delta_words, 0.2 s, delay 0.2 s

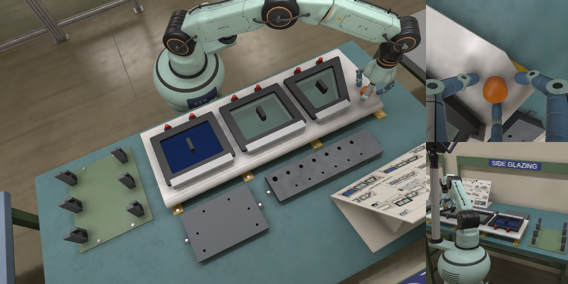R 472 806 600, 1 100 0, 41 0 -91, 63, tips 0 -39 142, 35 19 143, -34 19 142. Base. Camera 866, -10 88 47, 99 11 0

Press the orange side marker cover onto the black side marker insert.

R up 1 tipaway 0 open 5t500499500i502503501m497503501 B500500500
